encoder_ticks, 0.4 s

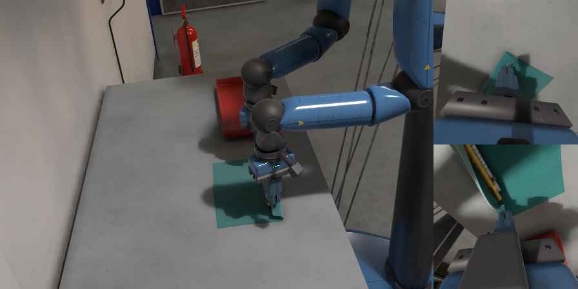R joints -43 2 93 0 -95 -29, 351 36 56, 0 0 -100, 95 -32 -1, 2. L joints 4 -13 108 0 -95 -76, 350 234 55, 0 0 -100, 95 32 -1, 2. Torso joints 845. Base. Camera 452 1141 847, 1 -82 -57, -99 6 -11
1562,2070,3109,2052,965,1722,2,2094,1895,3281,2050,965,1187,2,845,0,0,2048

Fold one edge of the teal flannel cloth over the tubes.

1571,2083,3078,2049,983,1905,0,2092,1911,3253,2051,977,1384,0,845,0,0,2048
